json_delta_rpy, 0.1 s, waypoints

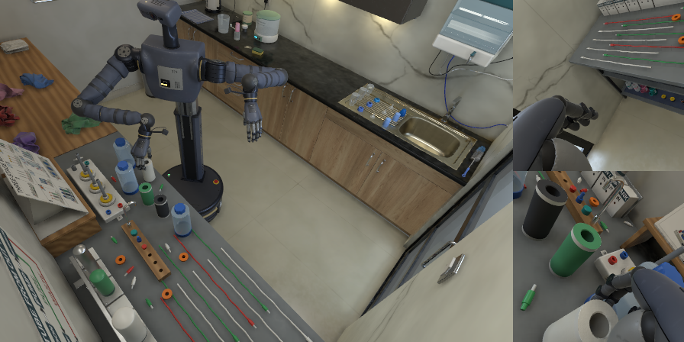R 438 -65 968, 0 0 -100, 99 -16 0, 50, tips 15 14 124, 24 79 125, 6 79 125, -10 40 62, -21 40 55. L 360 430 1211, 0 0 -100, -94 -34 0, 96, tips 15 12 123, 21 -106 124, 4 -106 125, -13 -107 122, -28 -104 102. Base. Camera 1395 481 2079, -67 1 -74, -10 99 11

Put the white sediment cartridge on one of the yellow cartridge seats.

{"right": {"position": {"x": 0.2, "y": -0.9, "z": 32.9}, "rotation": {"roll": 0.0, "pitch": 0.0, "yaw": -0.5}, "grip": 0.38, "thumb": {"thumb_x": 0.9, "thumb_y": 17.9, "thumb_z": -2.2}, "index": {"index_x": -0.9, "index_y": -9.2, "index_z": -1.1}, "middle": {"middle_x": -0.1, "middle_y": -9.3, "middle_z": -1.9}, "ring": {"ring_x": 0.0, "ring_y": 0.0, "ring_z": -3.0}, "little": {"little_x": 0.8, "little_y": 0.2, "little_z": -1.3}}, "left": {"position": {"x": 0.3, "y": -0.8, "z": 0.2}, "rotation": {"roll": 0.1, "pitch": 0.0, "yaw": -0.1}}}
